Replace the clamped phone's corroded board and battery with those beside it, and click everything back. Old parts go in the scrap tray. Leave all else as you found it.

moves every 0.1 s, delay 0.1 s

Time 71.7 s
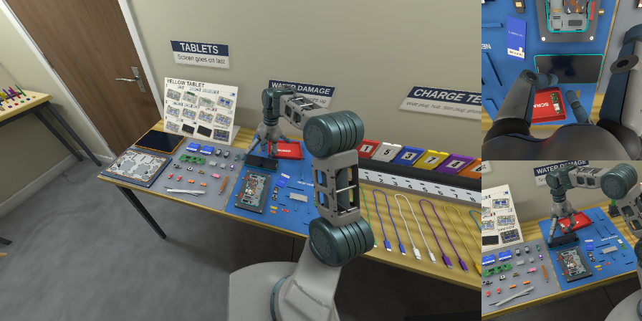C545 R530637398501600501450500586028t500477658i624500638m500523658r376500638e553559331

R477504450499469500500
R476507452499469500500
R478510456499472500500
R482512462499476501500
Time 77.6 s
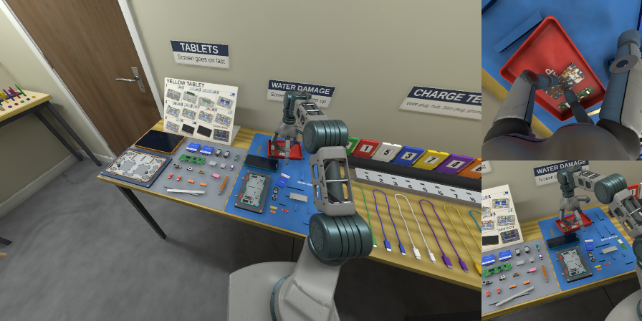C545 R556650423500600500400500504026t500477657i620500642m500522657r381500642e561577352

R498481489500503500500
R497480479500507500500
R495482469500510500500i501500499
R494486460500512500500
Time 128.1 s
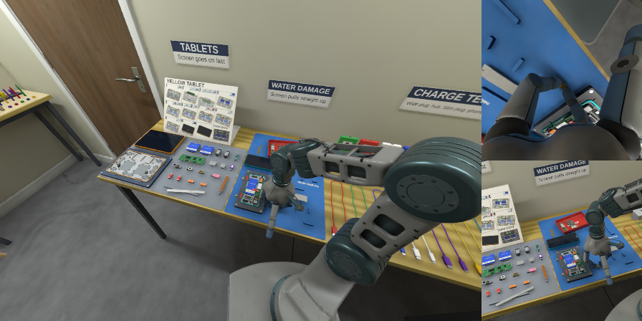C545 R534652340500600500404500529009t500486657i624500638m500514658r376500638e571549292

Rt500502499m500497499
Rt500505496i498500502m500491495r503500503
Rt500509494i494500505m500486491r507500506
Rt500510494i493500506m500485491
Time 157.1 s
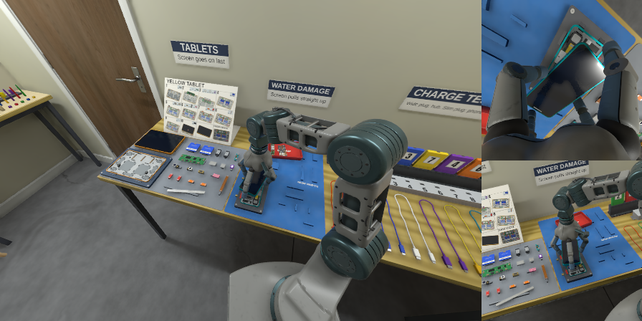C545 R516642364500600501411499545073t500455657i599500655m500546658r402500655e557553310

R497514489499488500500
R499512496499495500500
R500507499
hold
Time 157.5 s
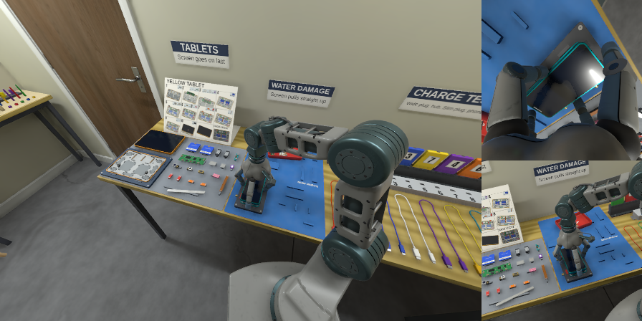C545 R515647360500600500404500529073t500455657i598500656m500546658r402500655e557553309

R500500500
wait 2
R500500500501501500500
R500501500
R500502500
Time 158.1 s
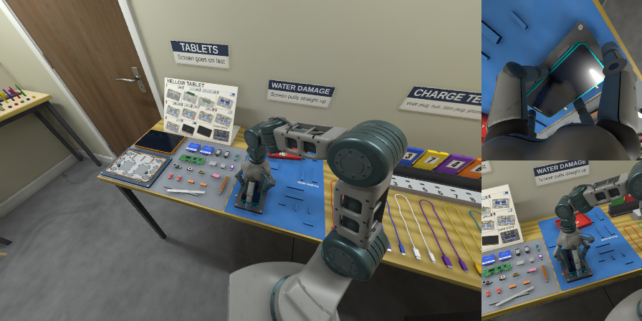C545 R515648360500600500405500530073t500455657i598500656m500546658r402500655e556553309

R500504500
R500504500
R500503500
R500502500
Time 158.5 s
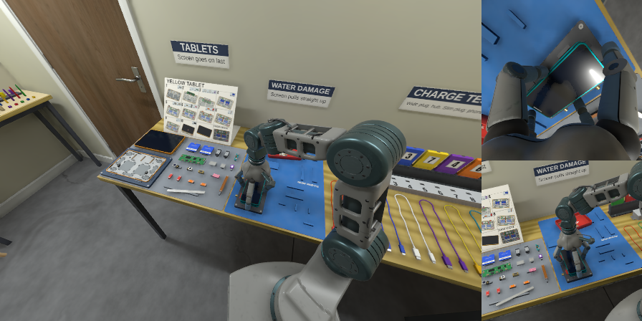C545 R515649360500600500405500530073t500455657i598500656m500546658r402500655e556553309

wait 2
Rt500508498m500487497
Rt500503499m500495499
Rt500499500m500501500
Rt500497500m500503500
Rt500496500m500504500
hold
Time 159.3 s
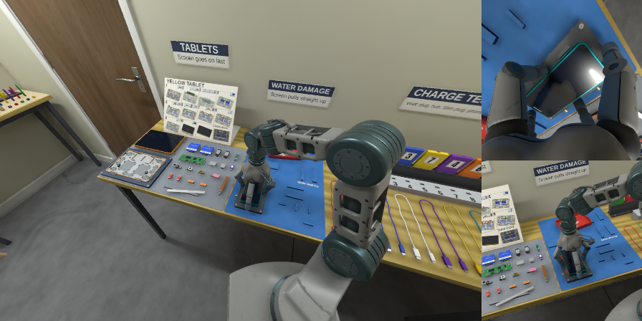C545 R515650360500600500405500530077t500453657i598500656m500548658r402500655e556553310

Ri506500497r494500497
Rt500499500i515500491r486500492
Ri520500487r485500491
R501498500i517500489r486500491
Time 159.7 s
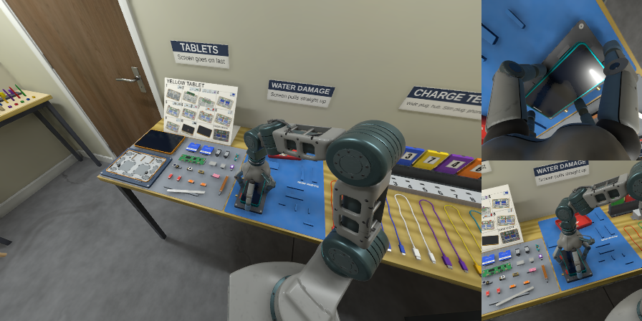C545 R515650360500600500405500530082t500450657i603500653m500551658r397500653e556553310

R501495500i513500490r489500492
R500490500i508500494r491500494
R499487500500504500500r493500495
R500488500500522500500i502500498r494500495
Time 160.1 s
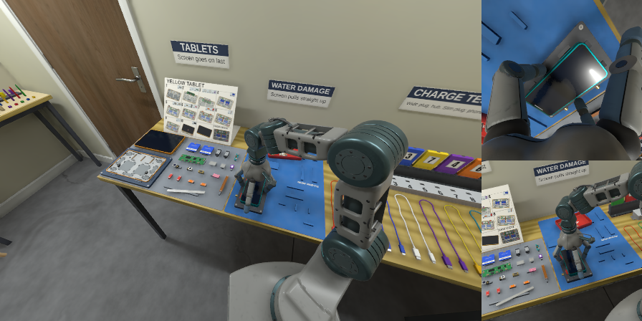C545 R515647360500600500405500530082t500449657i621500641m500551658r382500643e557553309

R500492501500542500500i502500498
R500496501500552500500e502502499
R499499500500553500500i501500499e500504500
R500501500500554500500
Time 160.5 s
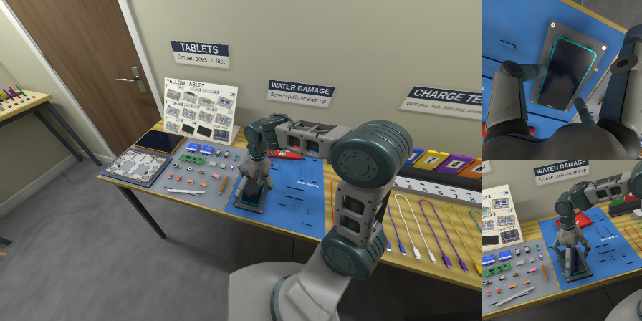C545 R515644360500600501432500573082t500449657i624500638m500551658r377500639e557553308

R500503501500550500500
R500506500500532500500
R501507500
R500508500
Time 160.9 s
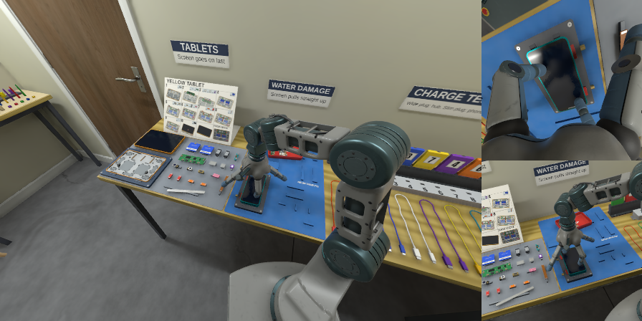C545 R515645361501600501492500600082t500449657i624500638m500551658r376500638e557553308

R500509500
R500512500
R500514500
R500514500t500500501
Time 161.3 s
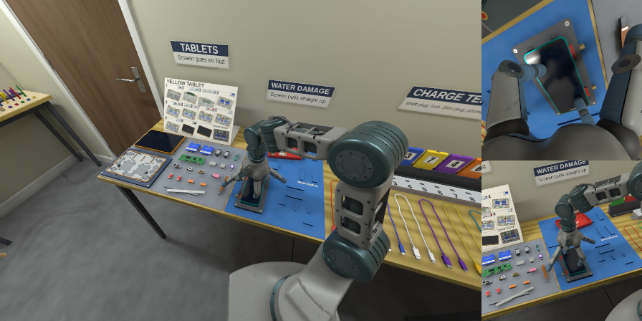C545 R515646361500600501494499600082t500449657i624500638m500551657r376500638e556553309

R500513500m500501501
R500507500t500500502
R500499500
R500492500m500501502
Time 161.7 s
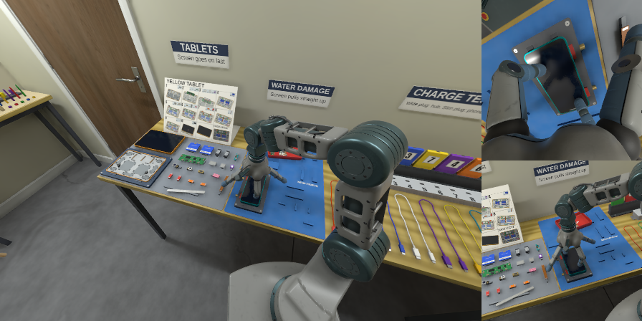C545 R515646361500600500493500600083t500449657i624500638m500551657r376500638e556553309

R500486499m500501501
R500488499
R499495500500500500500t500500499m500499499
hold
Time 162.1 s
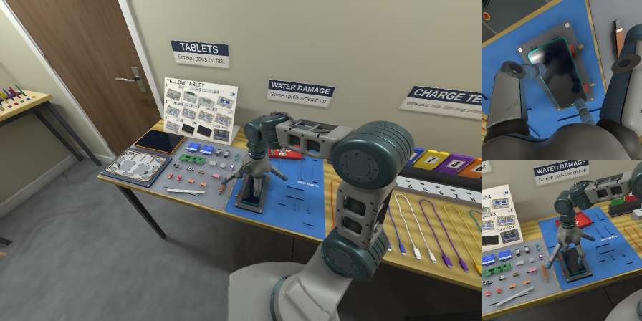C545 R515642360500600500493500600084t500449658i624500638m500552658r376500638e558552308

hold
R501488500
R501475499
R503466494
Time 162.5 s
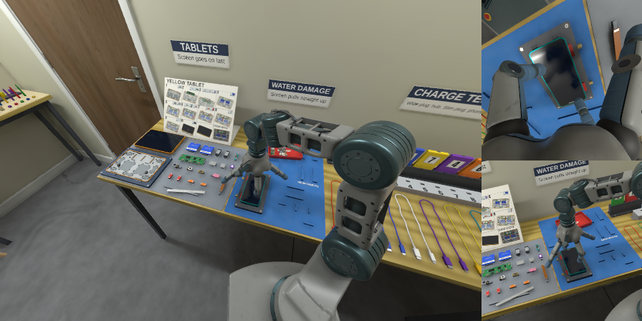C545 R515639360500600500493500600083t500449657i624500638m500551657r376500638e558552307

R506462488
R511464480
R513470475
R512481477
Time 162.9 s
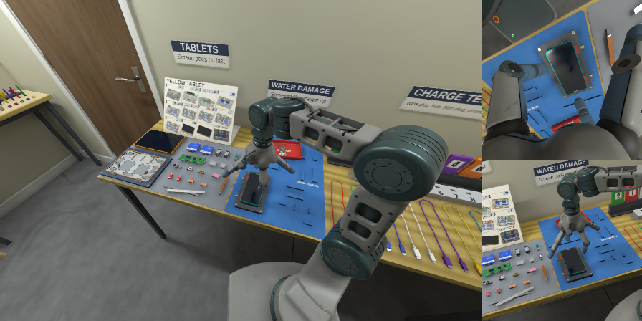C545 R518623354500600501493499600083t500449657i624500638m500551657r376500638e563550300

R509491483
R505497491
hold
hold
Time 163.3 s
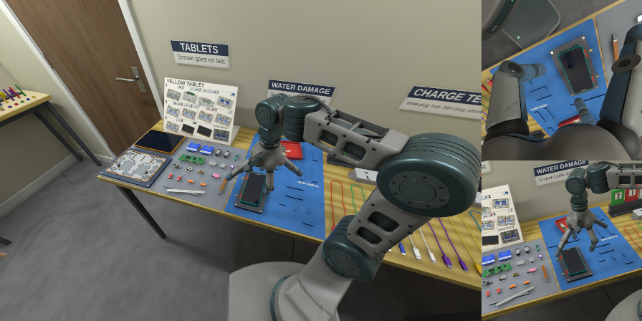C545 R521619348500600501493499600083t500449657i624500638m500551657r376500638e569549294

hold
hold
hold
hold
